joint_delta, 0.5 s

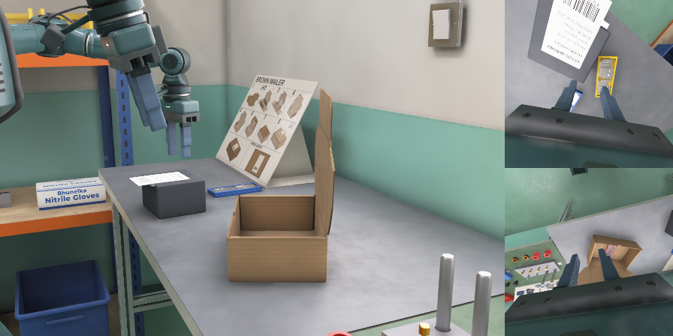R joints 128 52 -104 139 102 -81 84, 327 -163 265, 27 2 -96, -2 100 2, 36. L joints 99 58 -109 92 95 -78 52, 487 341 118, 0 0 -100, -34 94 0, 44. Torso joints 339. Base. Camera 182 -874 358, 37 90 -22, 93 -38 -1

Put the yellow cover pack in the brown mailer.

L453542495455483544529524 B500500500
